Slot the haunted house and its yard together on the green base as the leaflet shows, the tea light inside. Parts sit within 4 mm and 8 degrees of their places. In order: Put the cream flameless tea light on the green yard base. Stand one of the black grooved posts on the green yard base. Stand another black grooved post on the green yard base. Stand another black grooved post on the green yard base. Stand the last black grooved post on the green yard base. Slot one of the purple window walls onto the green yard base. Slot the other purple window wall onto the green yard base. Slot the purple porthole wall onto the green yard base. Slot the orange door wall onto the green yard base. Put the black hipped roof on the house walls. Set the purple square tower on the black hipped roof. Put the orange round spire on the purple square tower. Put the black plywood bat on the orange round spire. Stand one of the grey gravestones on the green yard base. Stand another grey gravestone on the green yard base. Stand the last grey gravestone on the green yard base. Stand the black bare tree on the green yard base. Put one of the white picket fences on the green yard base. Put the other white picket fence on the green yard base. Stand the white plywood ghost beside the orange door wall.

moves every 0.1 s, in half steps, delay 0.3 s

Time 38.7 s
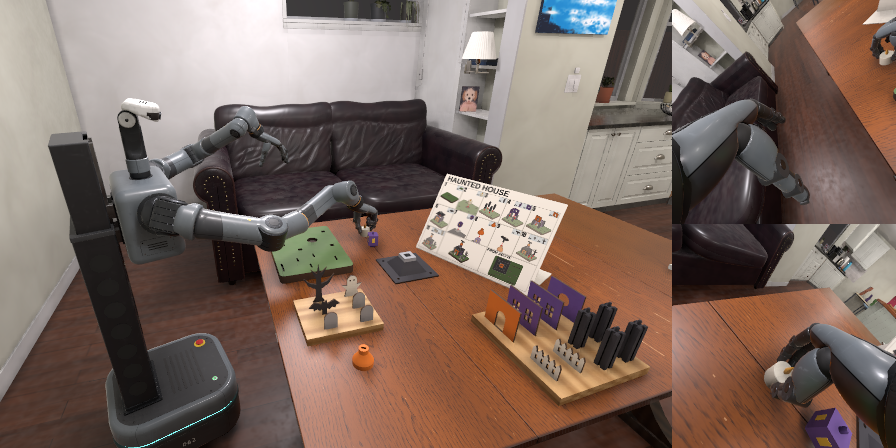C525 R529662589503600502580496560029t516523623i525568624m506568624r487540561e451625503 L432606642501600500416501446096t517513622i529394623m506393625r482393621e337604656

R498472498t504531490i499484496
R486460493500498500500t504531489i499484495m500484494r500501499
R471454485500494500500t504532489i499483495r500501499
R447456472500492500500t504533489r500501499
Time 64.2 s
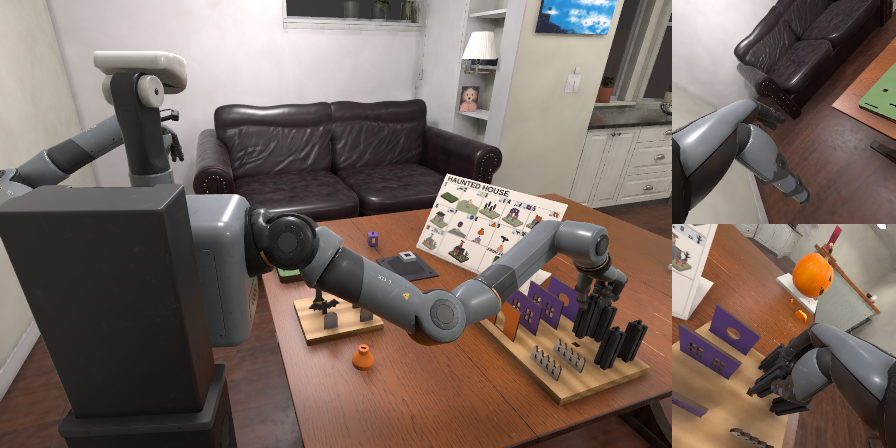C525 R649629426505600501594495533020t516527623i525563625m506563624r487541558e545608384 L375574522500600501507501400096t517513622i529394623m506393625r482393621e316573447

R450464544500476500500t504528490m500488495
R427484563500472502500t504530489i499483494e489520485
R419494570500472502500t505532488i499482493m500486494
R415498572500474502500t505534485i498480492m500485493
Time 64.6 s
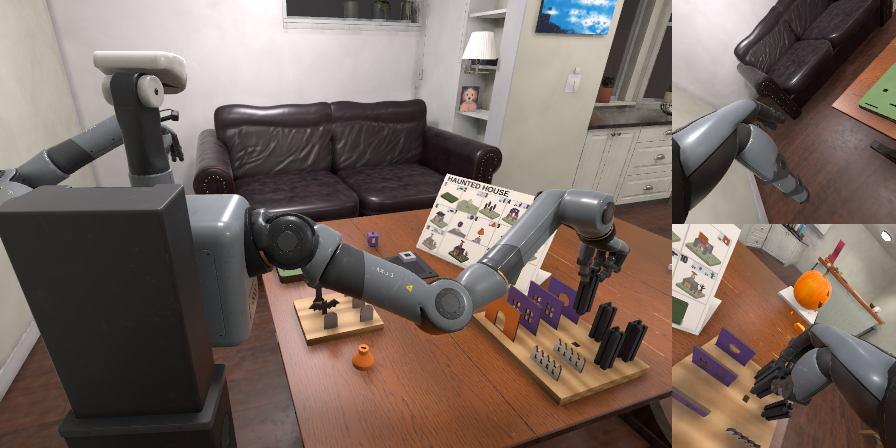C525 R645613430505600501591495542019t517527623i525563625m506563624r486543556e547602384 L375574522500600501507501400096t517513622i529394623m506393625r482393621e316573447

R415500574500476502500
R415500572500476502500
R415502570502478502500
R415502570502478502500
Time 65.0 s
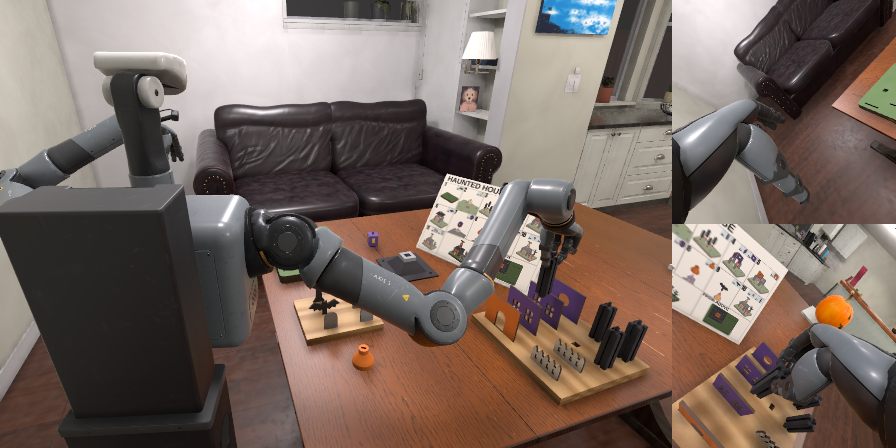C525 R628612445504600502581496559019t517528623i525563625m506563624r486543556e545607382 L375574522500600501507501400096t517513622i529394623m506393625r482393621e316573447

R415502568500478502500
R415502568500478500500
R415504568500478500500e500504510
R417504568500480502500
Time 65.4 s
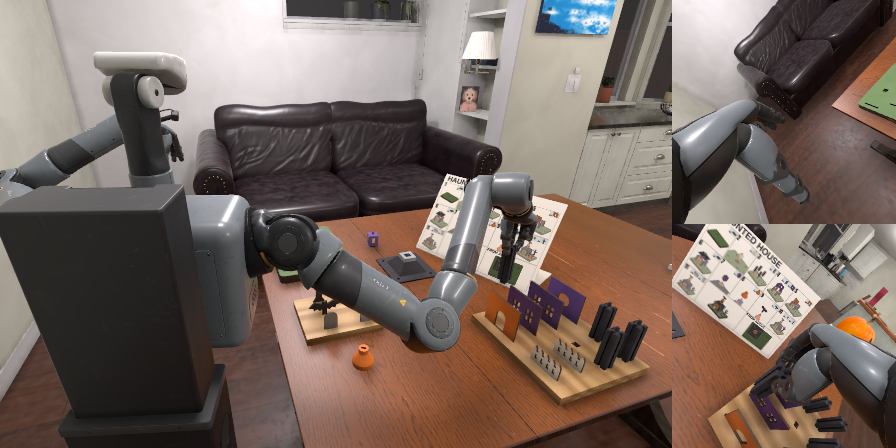C525 R610612460503600503570496571019t517528623i525563625m506563624r486543556e543612383 L375574522500600501507501400096t517513622i529394623m506393625r482393621e316573447

R419504566502480502500
R417502568502478502500
R415504568500480502500
R417504566500480500500
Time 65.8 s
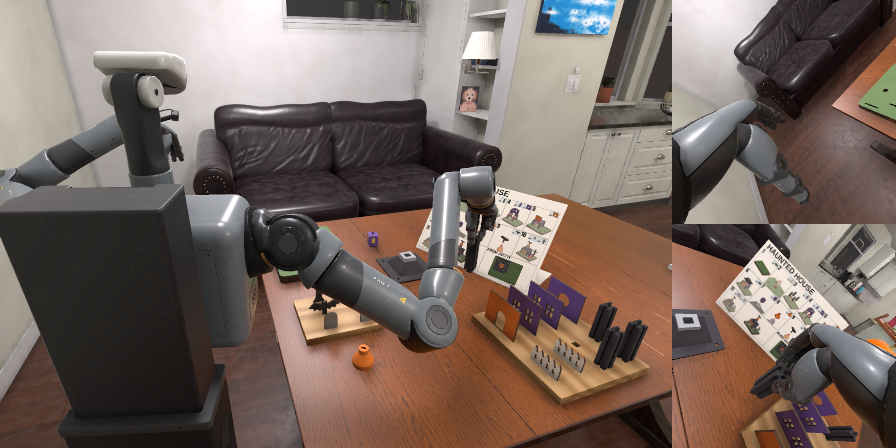C525 R592613475503600503558496581019t517528623i525563625m506563624r486543556e542613385 L375574522500600501507501400096t517513622i529394623m506393625r482393621e316573447

R417504566502480500500
R417504566502480502500
R417506566500480502500
R417506566500480500500
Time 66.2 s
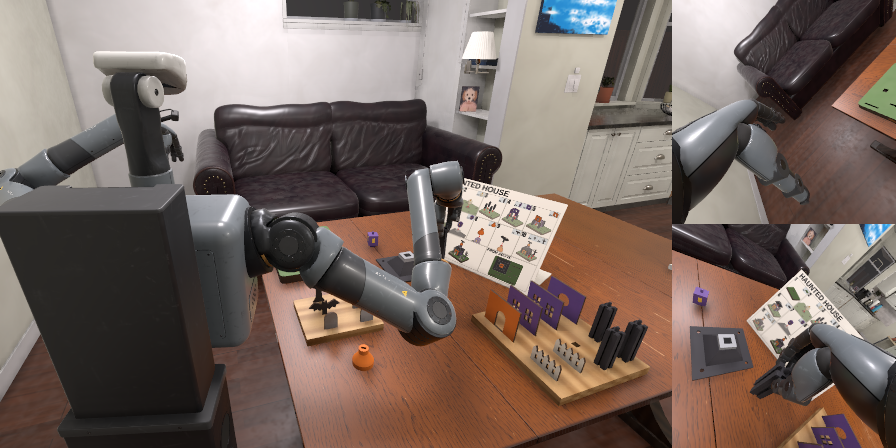C525 R574614489502600503545496589019t517528623i525563625m506563624r486543556e543614391 L375574523500600501507501400096t517513622i529394623m506393625r482393621e316573447

R417506566502480500500e508484540
R417506566502478500500
R417508566500478502500
R417508566500480502500
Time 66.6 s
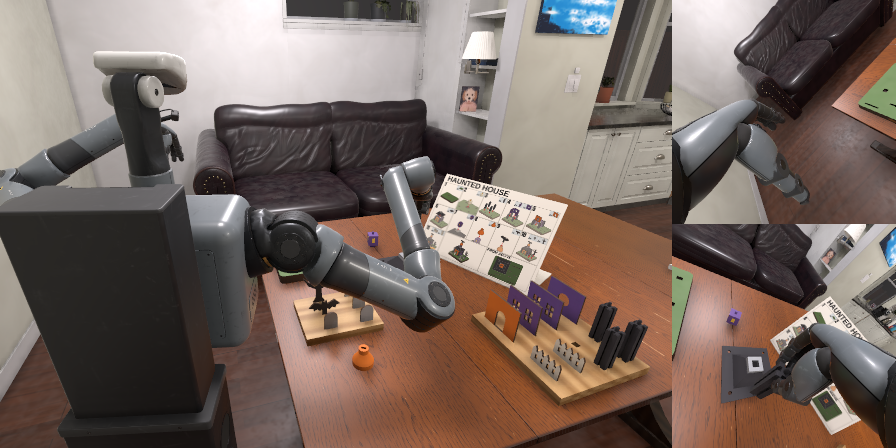C525 R556616504502600503531496595019t517528623i525563625m506563624r486543556e545612400 L375574523500600501507501400096t517513622i529394623m506393625r482393621e316573447

R419508566502480500500
R417510566502478500500
R417510566502478502500
R417512566502478502500
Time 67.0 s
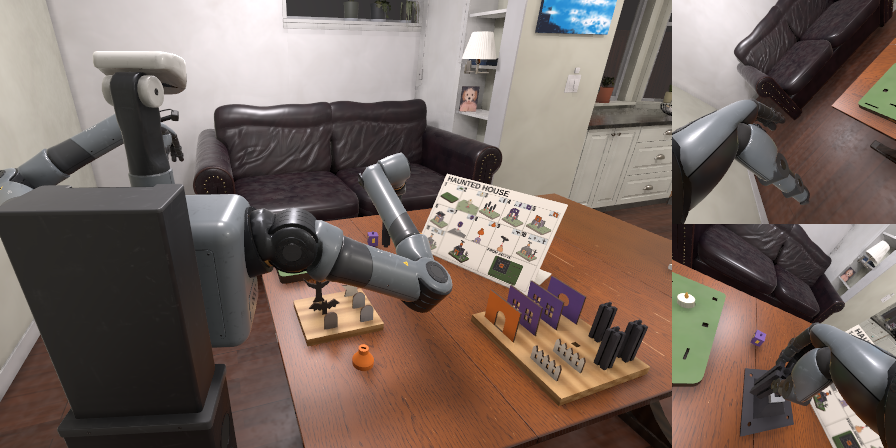C525 R538618518501600503516497599019t517528623i525563625m506563624r486543556e546608410 L375574523500600501507501400096t517513622i529394623m506393625r482393621e316573447

R417514566502478502500
R417516566502476500500
R419518566502476500500
R423520563502476502500
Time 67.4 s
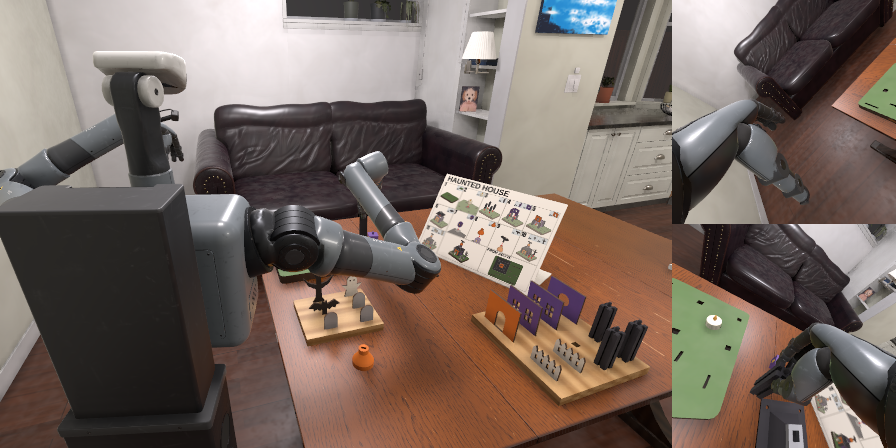C525 R521620533500600503500497600019t517528623i525563625m506563624r486543556e544606424 L375574522500600501507501400096t517513622i529394623m506393625r482393621e316573447

R429522555500476502500
R442526545502476500500
R459532532502478500500
R477534519502482502500
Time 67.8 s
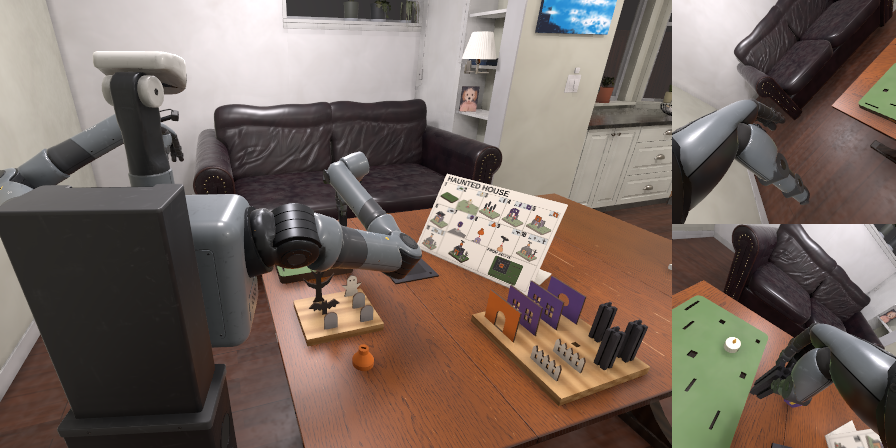C525 R504625546499600503482497598019t517528623i525563625m506563624r486543556e537607439 L375574523500600501507501400096t517513622i529394623m506393625r482393621e316573447

R490532508
R496526502500496500500
R500516500
R500504500502500500500
